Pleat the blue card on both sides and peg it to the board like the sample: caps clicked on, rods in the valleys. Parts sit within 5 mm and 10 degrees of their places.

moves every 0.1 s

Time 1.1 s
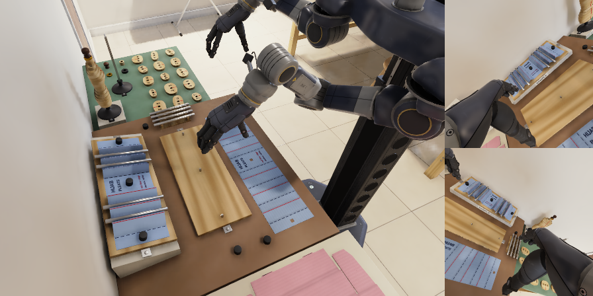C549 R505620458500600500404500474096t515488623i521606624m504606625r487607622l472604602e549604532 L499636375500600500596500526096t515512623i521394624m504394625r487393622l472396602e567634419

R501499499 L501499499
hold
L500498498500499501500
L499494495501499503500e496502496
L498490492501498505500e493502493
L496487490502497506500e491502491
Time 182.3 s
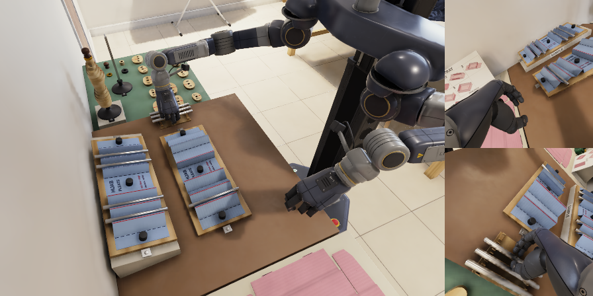C549 R448695464488595528537531412016t515531624i524562625m506562625r490540566l478539560e501644518 L547659340486598512592509539027t515474624i523432625m507432625r490460566l479461560e656602339

R500501501
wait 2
R500501502t500504500i500496500m500495500
hold
R500501502i500496500m500494500
Rt500498500i500496500m500494500
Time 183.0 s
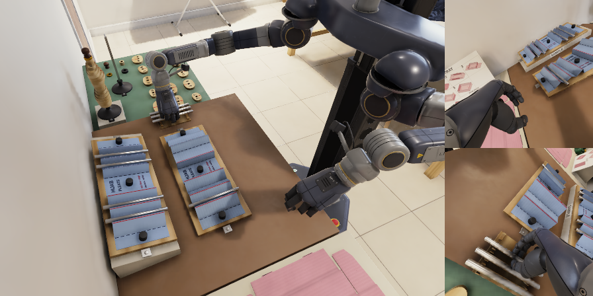C549 R448695465488595528537531412010t515533624i524558625m507557626r490540566l478539560e501644518 L546659340486598512592509539027t515474624i523432625m507432625r490460566l479461560e656602339

Rt500503499i500499500m500498499
Rt500509498i499498499m500497498r500501499l501500498
R500497502t501515495i499497498m499496496r500500497
R500493501t501515495i499495498m499495497l501500497e498494501
R501481499i499493498m499493497r500500497e497489502
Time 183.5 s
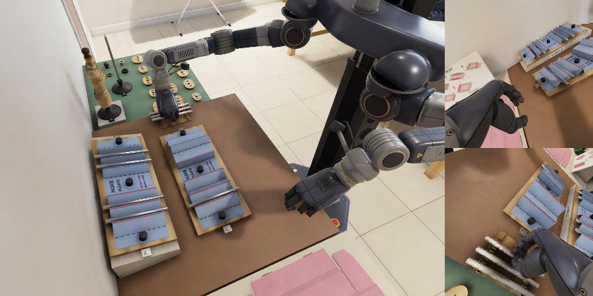C549 R448693465488595529537531412007t515535623i524558625m506557625r490540563l479539557e501643518 L546659340486598512592509538027t515474624i523432625m507432625r490460566l479461560e656603339

R504472495m500492497r500500497l500500498e496487501
R510473482497500499500t501512496r500500497l500500498
R516480468493500497500r500500497l500500498
R520486460492500497500
R521490458492500497500r500501497l500501498e497505487
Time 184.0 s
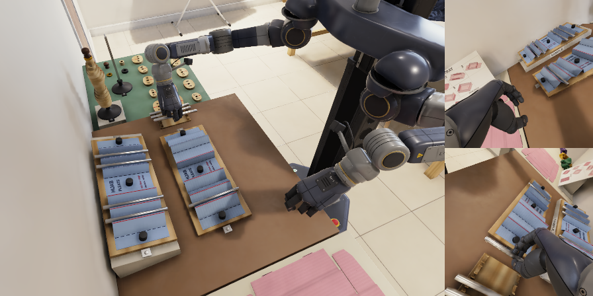C549 R455682450492598519538521410007t515535624i524557625m507557626r490540559l479540554e499641515 L546659340486598512592509539027t515474624i523432625m507432625r490460566l479461560e657603339

R521491458492500496500e497504486
R521491458491500496500e497506485
R521490458491500497500r499501499l500501498e497507483
R520491460492500497500e498506483
R518492465493500497500e498504485
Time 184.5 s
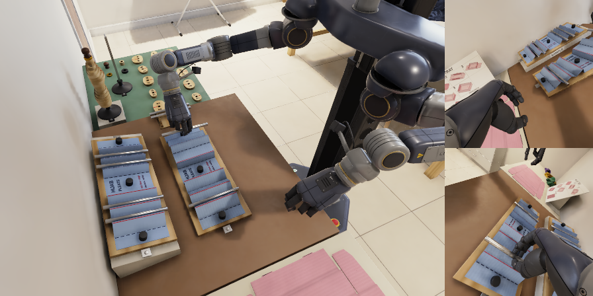C549 R466678426499600504539504408007t515535624i524557625m507557626r490541557l478541551e497644507 L546659340486598512592509539027t515474624i523432625m507432625r490460566l479461560e657602339

R514494474494500498500r500501499l500501499
R507496486
hold
R501499501
hold
